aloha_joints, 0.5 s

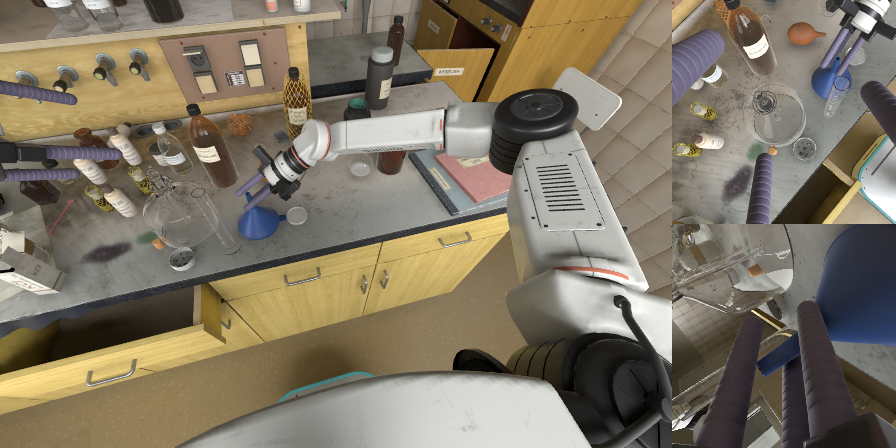R joints 95 32 69 92 140 40 -22, 618 86 96, -4 83 -56, 52 -46 -72, 33. L joints 140 86 67 125 89 69 -16, 556 271 358, 58 -51 -63, -63 -77 3, 116. Torso joints 782. Camera 126 -17 630, 55 -15 -82, -26 -97 0
[2.443, 1.505, 1.163, 2.180, 1.551, 1.208, -0.286, 1.00, 1.655, 0.563, 1.203, 1.600, 2.439, 0.694, -0.388, 0.28, 0.782]

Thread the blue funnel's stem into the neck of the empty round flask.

[2.443, 1.504, 1.163, 2.180, 1.552, 1.208, -0.287, 1.00, 1.652, 0.556, 1.203, 1.595, 2.438, 0.690, -0.385, 0.20, 0.782]
